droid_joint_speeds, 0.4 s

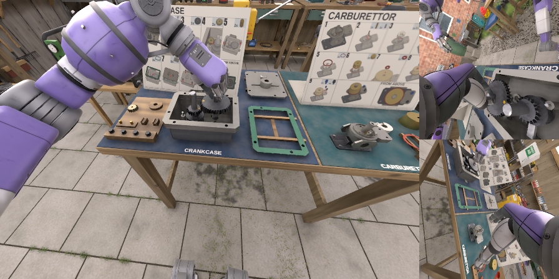R joints 80 137 -31 129 -47 46 137, 349 -386 242, 27 -32 -91, 76 65 0, 96, tips 15 -12 123, 21 106 124, 4 106 125, -13 107 122. L joints 105 34 -53 93 105 -82 -76, 531 37 121, 35 -25 -90, 56 83 -1, 1, tips 16 -35 124, 16 -57 125, 7 -44 65, -10 -35 64. Torso joints 342. Base. Camera 187 10 353, 63 8 -77, 13 -99 0

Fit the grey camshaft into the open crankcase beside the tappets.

[0.00, 0.00, 0.00, 0.00, 0.00, 0.00, 0.00, 0.00, 0.000, 0.000, 0.000, 0.000, 0.000, 0.000, 0.000, 0.000, 0.000, 0.000, 0.000, 0.000, -0.05, 0.00, -0.01, 0.00, -0.01, 0.01, -0.07, 1.00, 0.000, 0.000, 0.000, 0.000, 0.000, 0.000, 0.000, 0.000, 0.000, 0.000, 0.000, 0.000, 0.000, 0.000, 0.000, 0.000]
